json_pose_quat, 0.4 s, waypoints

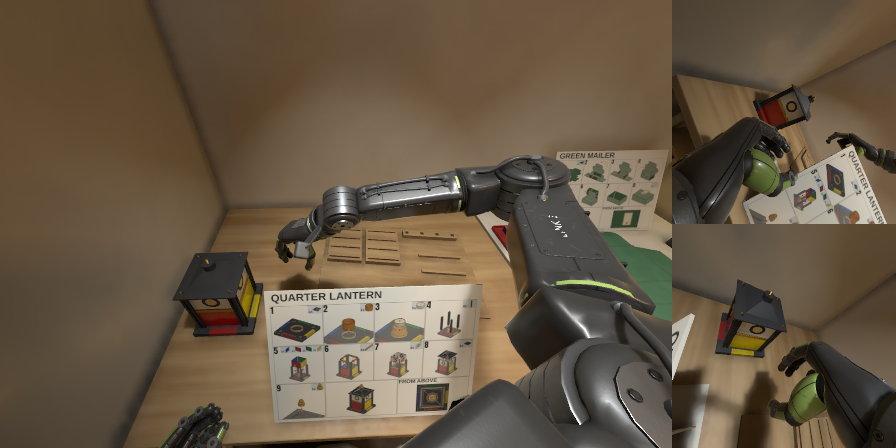R 492 -135 204, 2 1 -100, 83 56 2, 44, tips 15 17 124, 24 77 125, 7 76 125, -10 40 66, -21 39 60. L 272 99 152, 42 -90 8, -88 -39 26, 26, tips 15 -27 124, 21 -67 125, 4 -67 126, -12 -68 122, -27 -70 109. Base. Camera 95 -39 677, 67 -34 -66, -45 -89 0
{"right": {"position": [0.492, -0.135, 0.204], "rotation": [0.007, 0.467, 0.884, 0.009], "gripper": 0.044, "thumb": [0.015, 0.017, 0.124], "index": [0.024, 0.077, 0.125], "middle": [0.007, 0.076, 0.125], "ring": [-0.010, 0.040, 0.066], "little": [-0.021, 0.039, 0.060]}, "left": {"position": [0.272, 0.099, 0.152], "rotation": [0.474, 0.614, -0.286, 0.563], "gripper": 0.026, "thumb": [0.015, -0.027, 0.124], "index": [0.021, -0.067, 0.125], "middle": [0.004, -0.067, 0.126], "ring": [-0.012, -0.068, 0.122], "little": [-0.027, -0.070, 0.109]}, "base": [0.000, 0.000, 0.000]}

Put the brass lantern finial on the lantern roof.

{"right": {"position": [0.439, -0.263, 0.167], "rotation": [0.005, 0.289, 0.957, 0.006], "index": [0.024, 0.076, 0.125], "ring": [-0.010, 0.040, 0.065]}, "left": {"gripper": 0.025, "index": [0.021, -0.067, 0.126], "ring": [-0.012, -0.067, 0.122]}}
